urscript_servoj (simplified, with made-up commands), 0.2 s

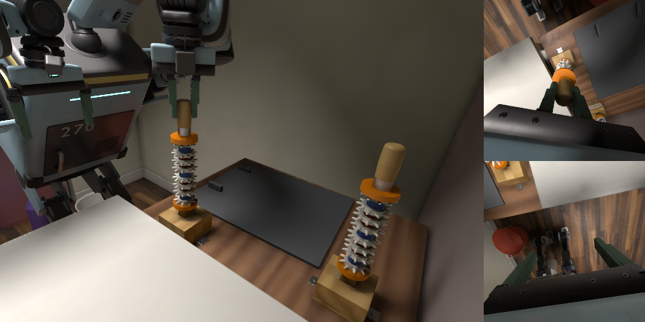R joints 147 45 -74 138 -54 98 -82, 291 -164 1007, 0 0 -100, 0 -100 0, 110. L joints 146 2 -83 65 -72 106 -151, 524 -29 1063, 0 -1 -100, 63 78 -1, 28. Torso joints 313. Base. Camera 903 -399 1208, -48 76 -43, 83 56 7
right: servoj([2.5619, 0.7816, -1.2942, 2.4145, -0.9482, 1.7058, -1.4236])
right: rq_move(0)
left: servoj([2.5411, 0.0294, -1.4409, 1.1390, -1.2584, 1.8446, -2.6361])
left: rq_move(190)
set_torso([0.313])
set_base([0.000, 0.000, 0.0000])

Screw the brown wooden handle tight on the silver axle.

left: servoj([2.5384, 0.0289, -1.4400, 1.1383, -1.2602, 1.8453, -2.6558])
left: rq_move(255)
